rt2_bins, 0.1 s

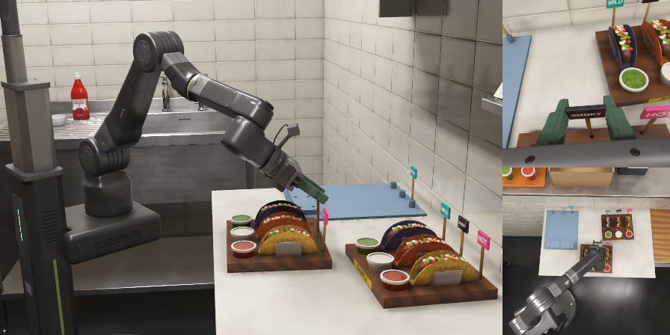R 243 -732 125, 64 -47 -61, -59 -81 0, 39. Base. Camera -702 -1663 561, 60 75 -27, 78 -63 -2

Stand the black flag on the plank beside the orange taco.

0 127 127 128 128 128 128 185 128 128 128
